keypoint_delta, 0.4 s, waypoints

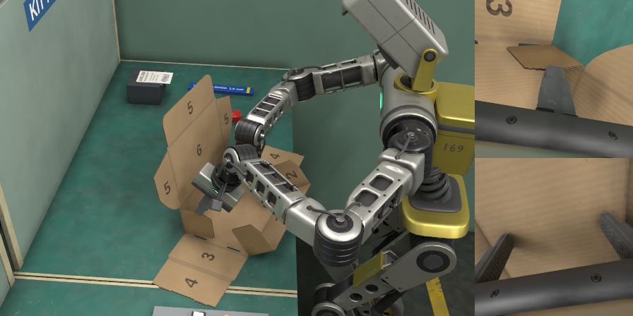R 53 1010 1162, 0 100 0, -91 0 41, 110. L -59 928 1014, -42 89 19, -80 -47 37, 0. Base. Camera 1028, 2 60 80, 100 -3 0

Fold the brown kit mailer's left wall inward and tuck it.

R559409531498500499499499500 L500513499501500500501500500 B500500500
